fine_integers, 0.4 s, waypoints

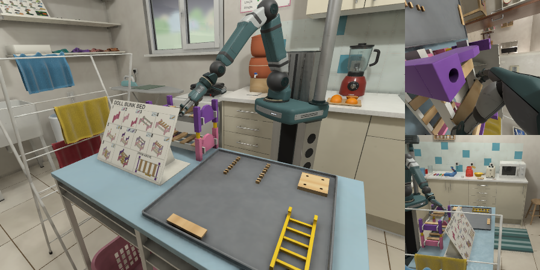R 574 -1 204, 36 -46 -81, 77 64 -2, 96, tips 15 -18 119, 23 123 114, 4 114 121. Base. Camera 850 930 462, -32 -87 -37, -93 36 -4
57416,-142,20398,10775,23286,-3730,9600,1479,-1785,11901,2340,12308,11418,422,11351,12126,0,0,0

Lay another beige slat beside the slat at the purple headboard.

57398,-30,20220,10772,23435,-3851,9600,1485,-1461,12043,2337,12324,11408,438,10854,12237,-2,2,-2
